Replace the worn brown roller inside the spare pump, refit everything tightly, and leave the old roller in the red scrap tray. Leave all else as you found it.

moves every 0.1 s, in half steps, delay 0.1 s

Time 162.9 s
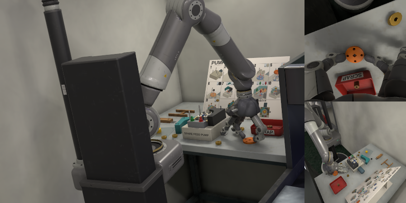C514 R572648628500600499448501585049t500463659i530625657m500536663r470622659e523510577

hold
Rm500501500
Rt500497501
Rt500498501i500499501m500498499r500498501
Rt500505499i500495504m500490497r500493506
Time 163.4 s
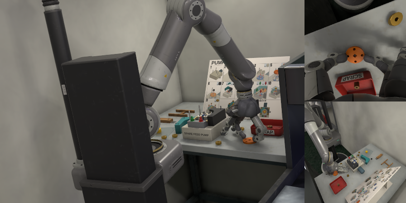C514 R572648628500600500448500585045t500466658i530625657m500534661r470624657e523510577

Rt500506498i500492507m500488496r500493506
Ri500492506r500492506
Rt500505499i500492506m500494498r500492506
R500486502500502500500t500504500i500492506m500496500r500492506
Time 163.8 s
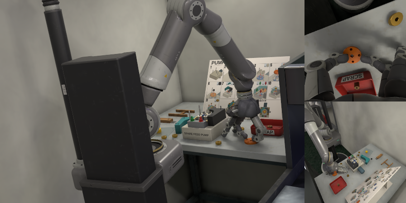C514 R572648627500600500448500585028t500471656i530615665m500523657r470615664e523510577

R500460502500506500500t500504500i500492505m500497500r500492505
R494430507500512500500t500502502i500511491m500498503r500512491
R486408515500518500500t500503501m500498503
R488436514t500504501m500498502
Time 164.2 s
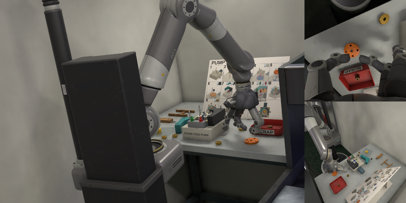C514 R570634629500600500456500590022t500474658i530619662m500520659r470620661e514504575

R497480505500504502500t500505500m500496500
Rt500505500m500495500
Rt500504500m500495500
Rt500504500m500496500
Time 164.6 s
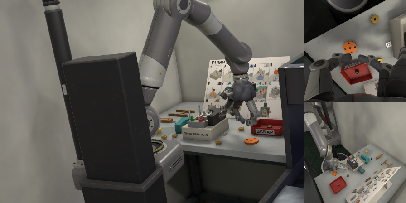C514 R570632630499600500458500591013t500479658i530624657m500515660r470624657e513504575

Rt500504500m500495500
Rt500504500m500495500
Rt500504499m500495500
Rt500505499m500495500
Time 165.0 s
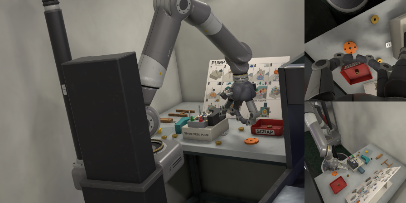C514 R570632630499600500457500590003t500483658i530624657m500510660r470624657e513504575

R503502497t500495499m500509500
R510512486500494500500t500486500m500519500
R516524477500490498500t500478501m500527502
R513542480500488498500t500480503m500521503
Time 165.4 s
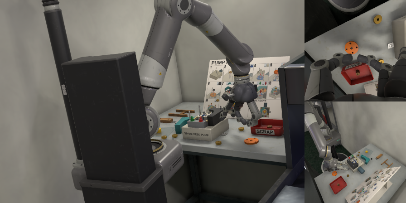C514 R572634627500600500454500589026t500474658i530624657m500524660r470624657e515505574

R507554489500486500500t500487503
R503552497500488500500
R500542498500492500500
R498530500
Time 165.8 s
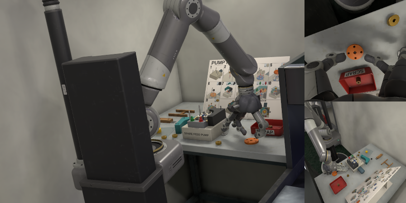C514 R573645626500600500446500584051t500462660i530624657m500536663r470624657e522509575

R500520500
hold
R500502500
hold
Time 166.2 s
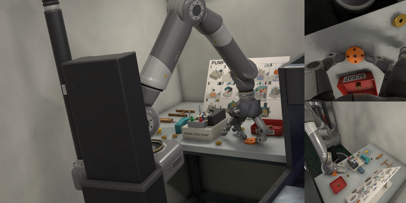C514 R573648626500600500446500584052t500461661i530624657m500536663r470624657e523510576

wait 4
Rt500506497m500495497
hold
hold
Rt500498500m500501500
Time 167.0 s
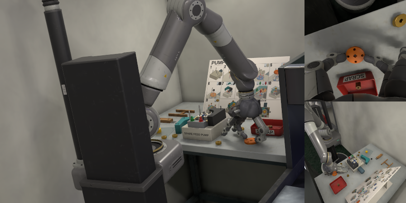C514 R573648626500600500446500584046t500465659i530624657m500534661r470624657e523510576

Rt500499500i500498501m500497499r500499501
Rt500502500i500493506m500493498r500496504
R500492500t500504499i500493506m500492497r500491507
R498468501500504500500i500492506r500491507
